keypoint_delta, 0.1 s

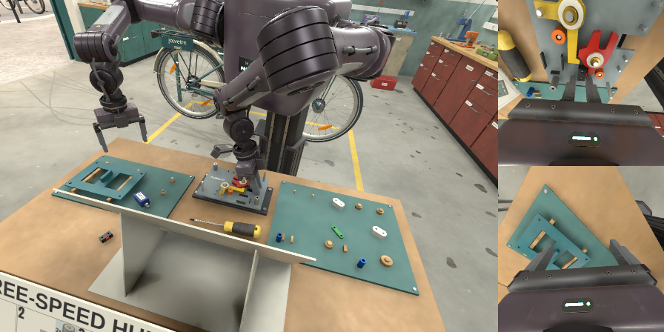R -367 452 664, 1 100 0, 81 -1 59, 110. L 66 503 542, 33 94 -7, 23 -1 97, 18. Base. Camera 548, 5 61 79, 100 -8 0

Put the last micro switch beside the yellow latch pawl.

R498501489536498516470500470 L500491500 B500500500
